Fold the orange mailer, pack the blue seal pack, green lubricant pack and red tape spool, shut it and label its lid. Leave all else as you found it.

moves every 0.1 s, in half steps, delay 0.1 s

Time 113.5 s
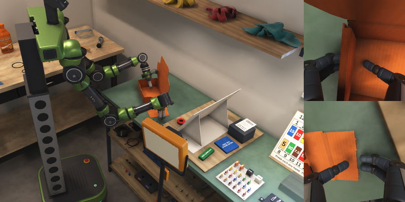C536 R528831653501598518523517404022t500480629i512519630m488519631e450802611 L512831740521596516525511404035t500527629i512474630m488474631e415795721

R497510509 Lt500515505
R496508514i500500501 Lt500514505
R495508516m500501502
R494508515m500501503 Lt500513505
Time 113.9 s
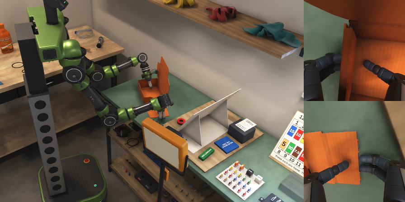C536 R528832654501598518523517404021t500480629i512519630m488518629e450802612 L512831739521596516525511404037t500528630i512474630m488474631e415795721

R495504510
R495492510m500500503
R495478512
R495466516506500500500i500497500m500498502 Lt500513505
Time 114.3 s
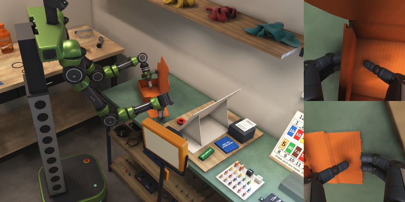C536 R528831655501598517523517404024t500480629i512522632m488522631e450802612 L512831739521596516525511404036t500528630i512474630m488474631e415795722

R495458518511500501500i500496498
R494454521516498503500i500494497m500494498 Lt500512505
R493456525520498504500i500492496
R491458530525498505500i500490496m500491497
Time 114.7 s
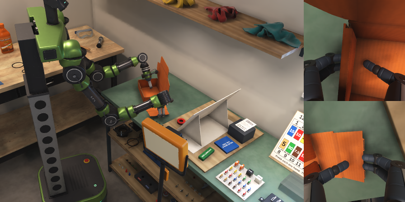C536 R527825657500597523523522405027t500480629i512523632m488526634e451801612 L512831739521596516525511404036t500528630i512474630m488474631e415795721

R492460532525500507500i500497499m500488496
R490464535527500506500i500501500m500485495
R492470532528498508500t500496500i500506500m500486494
R496482514i500506501m500486495
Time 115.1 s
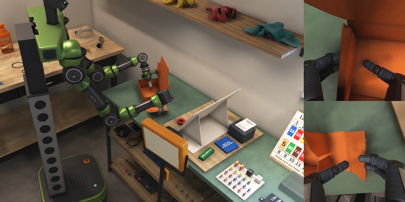C536 R526818661497594535523535409025t500480629i512518630m488526631e452801611 L512831739521596516525511404036t500527630i512474630m488474631e415795721

R502494487509500503500 Lt500512505
R508514460497502499500m500501501
R511532448491502497500i500501500m500506502
R508534460491500497500m500507502 Lt500510505
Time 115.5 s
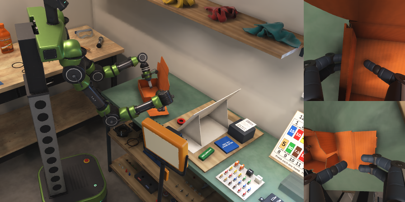C536 R527818659495592539523539411026t500476629i512523631m488517629e452801609 L512831739522596516525510404037t500529630i512474630m488474631e415795722

R505522477
Lt500509504
hold
hold
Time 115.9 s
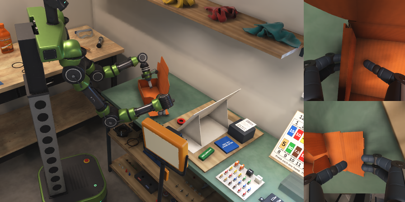C536 R527822655496593536523536410029t500476629i512523631m488522630e452801609 L512831739521596516525510404037t500528630i512474630m488474631e415795721

R501524496493502498500
R501546491489502497500 Lt500509504
R499560492489502497500
R499554496491500497500
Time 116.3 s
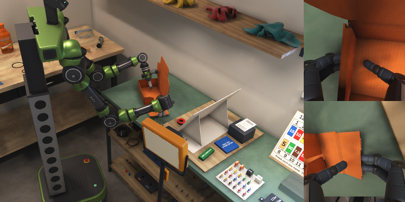C536 R528827654498595532523532408029t500476629i512523631m488523630e450802609 L512831739521596516525510404037t500528630i512474630m488474631e415795721

R497538503
R497520509 Lt500508504
R496508514m500501501
R497506516
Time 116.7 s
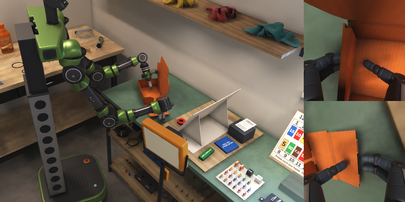C536 R527831654499596529523529407030t500476629i512523631m488523629e449802609 L512831739522596516525511404036t500528630i512474630m488474631e415795721

R497498516 Lt500508503
R497488516m500500502
R495478516504500501500
R495470516
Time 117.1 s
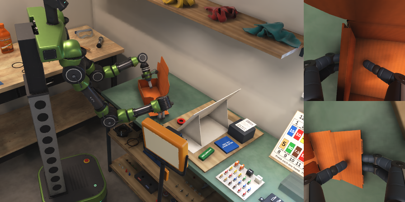C536 R527830657498595530523529407030t500476629i512523631m488524631e449802610 L512831739521596516525511404036t500527629i512474630m488474631e415795721

R494468519507500502500
R493470523507500502500m500499499
R492474526508500498500
R492476528508500493500
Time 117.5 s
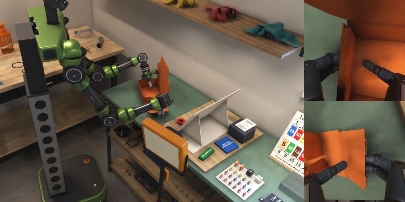C536 R526825660498594533523533408030t500476629i512524631m488523631e450802611 L512831739521596516525511404036t500527629i512474630m488474631e415795721

R492478528508500493500i500499500
R493478525506500494500
R495484518505500496500
Lt500508504
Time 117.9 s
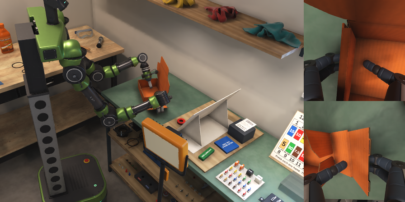C536 R525822664501593537524535410030t500476629i512524631m488523630e448803612 L512831739521596516525511404036t500527629i512474630m488474631e415795721

Ri500498499
hold
hold
R494466519501500491500
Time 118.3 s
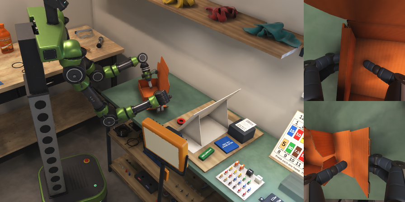C536 R525821664502593537525536410030t500476629i512524631m488523630e448803612 L512831739521596516525511404036t500527629i512474630m488474631e415795721

R489434537500500481500
R482414562498500475500
R478418581494502475500
R476432594494502477500i500498499
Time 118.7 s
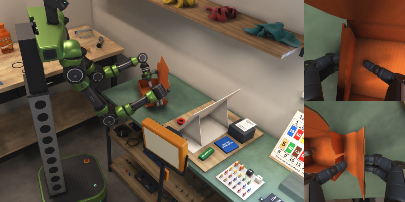C536 R523810672512592537528532410030t500476629i512524631m488523630e447803615 L512831739521596516525511404036t500527629i512474630m488474631e415795721

R474448601494504475500
R475466605494504477500
R475480603493504477500i500498500
R478496593494502483500i500500501
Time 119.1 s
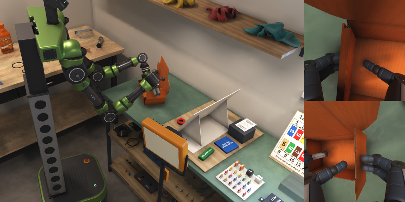C536 R520803689525591532530525408029t500476629i512522630m488523630e445802622 L512831739521596516525511404036t500527629i512474630m488474631e415795721

R480506580496502487500
R486516559496502493500i500501500
R492516532i500501500m500499500 Lt500508505
R503500478507498502500
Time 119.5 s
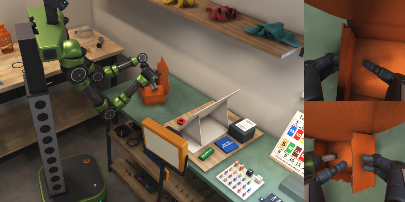C536 R517805699530591529530520407030t500476629i512522630m488524631e443802627 L512831739521596516525511404036t500527629i512474630m488474631e415795721

R516482421520492508500m500498500
R528484371529488512500 Lt500508504
R533500348536486514500m500499501
R532520353538486513500
